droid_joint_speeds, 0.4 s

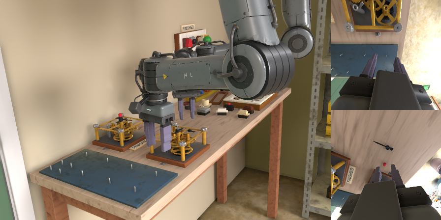R joints -12 4 -18 100 0 -88 70, 340 -141 74, 0 1 -100, -78 -62 0, 30. L joints -24 8 -15 112 -25 -87 -57, 259 151 90, 0 0 -100, -98 17 0, 50. Torso joints 652. Base. Camera -260 836 455, 55 -78 -30, -82 -56 -6

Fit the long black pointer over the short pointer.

[0.06, -0.09, 0.32, -0.36, 0.03, 0.27, -0.05, 0.69, 0.00, 0.00, 0.00, 0.00, 0.00, 0.00, 0.00, 0.47, 0.000, 0.000, 0.000, 0.000]
